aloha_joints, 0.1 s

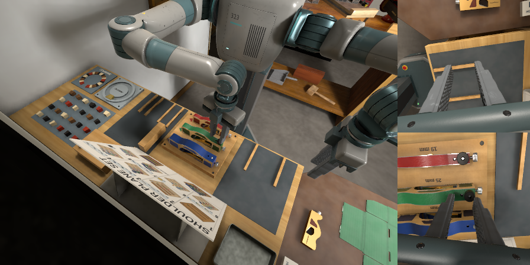R joints 93 5 -90 100 -87 89 108, 507 96 108, 0 0 -100, 23 97 0, 34. L joints 113 70 -105 118 -80 92 -44, 492 408 169, 0 0 -100, 100 -2 0, 40. Torso joints 716. Base. Camera 870 211 649, -51 -28 -81, -51 86 3
[1.981, 1.219, -1.838, 2.060, -1.394, 1.608, -0.763, 0.31, 1.625, 0.092, -1.579, 1.753, -1.527, 1.553, 1.893, 0.26, 0.716, 0.000, 0.000, 0.000]

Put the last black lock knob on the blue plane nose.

[1.981, 1.218, -1.838, 2.060, -1.394, 1.608, -0.761, 0.31, 1.638, 0.219, -1.557, 1.810, -1.507, 1.578, 1.511, 0.26, 0.716, 0.000, 0.000, 0.000]
